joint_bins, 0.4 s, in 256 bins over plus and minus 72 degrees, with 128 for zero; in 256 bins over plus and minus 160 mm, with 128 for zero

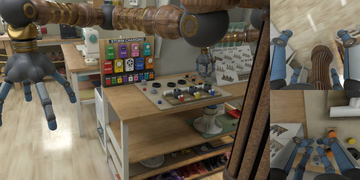R joints 84 75 -102 93 66 -86 -10, 552 -666 86, -8 -17 -98, 91 39 -14, 23, tips 0 -21 179, 22 0 179, 0 21 179, -22 0 179. L joints -5 88 84 123 -92 -96 61, 376 623 327, -1 0 -100, 100 -1 -1, 195, tips 0 110 179, 110 0 179, 0 -110 179, -110 0 179. Torso joints 376. Camera -231 768 639, 68 -60 -41, -66 -75 0

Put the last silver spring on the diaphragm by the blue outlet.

127 127 126 122 125 132 123 30 128 128 128 128 128 128 128 128 128 128 128 128 128 128 128 128 128 128 128 255 128 128 128 128 128 128 128 128 128 128 128 128 128
